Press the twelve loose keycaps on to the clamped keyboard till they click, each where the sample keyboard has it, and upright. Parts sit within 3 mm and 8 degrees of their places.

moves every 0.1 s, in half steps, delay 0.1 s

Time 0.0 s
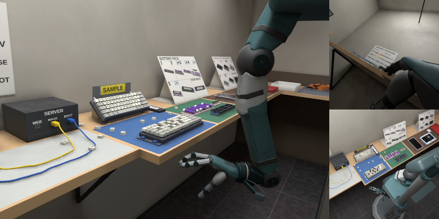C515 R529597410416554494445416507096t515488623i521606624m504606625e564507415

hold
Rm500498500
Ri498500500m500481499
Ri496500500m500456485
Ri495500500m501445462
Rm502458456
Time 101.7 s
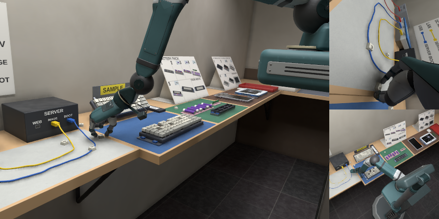C515 R452576443486591539405499468012t515528624i515566625m507544572e521446429

R497496510445568497500
R500498510448570505500m499500501
R502500509450572511500
R504502509451572518500
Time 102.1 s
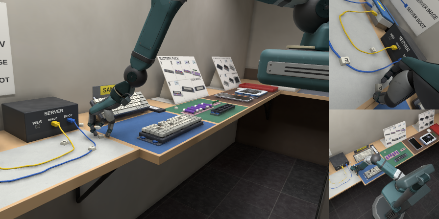C515 R452576443500600503402499518015t515526624i516568625m507544574e522445432

R507504510451570525500
R510504507453566531500
R510506507460556536500
R509506506465544537500
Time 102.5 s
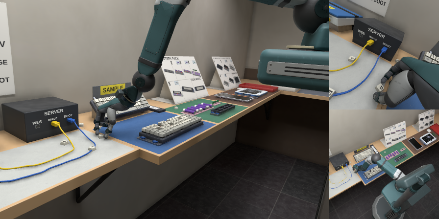C515 R452576444476593472424500564016t515525624i516568625m506544574e522447435

R508506504475530529500
R507506502484520522500
R503504500491510512500
hold
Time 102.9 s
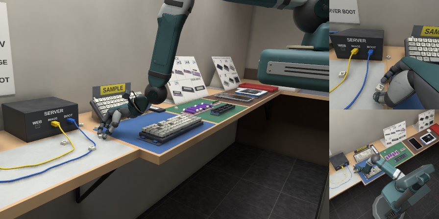C515 R453577444449578464442500581016t515525624i516568625m506544574e521453436

hold
hold
R503502500496506511500t500504500i500496500
R506504498489512519500
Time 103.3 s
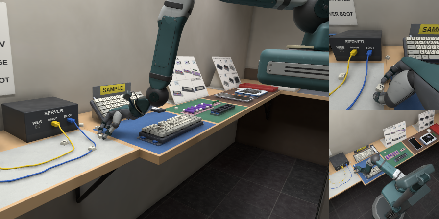C515 R453577444447576463443500582016t516525624i516568625m506544574e520453436

R504502499491508514500
Rt499503500i499496500
Ri500496500
R500500500502500499500t500503500i500496500
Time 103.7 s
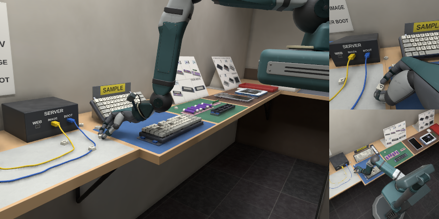C515 R453577444439570462447500585009t515530624i515563625m506544574e520456436

R500500500507494490500t500503500i501495500
R497498500516486478500t500503500i500495500
R493498498523474467500t499501500i500497500
R490496497529466463500t499500500i500499499m500500499
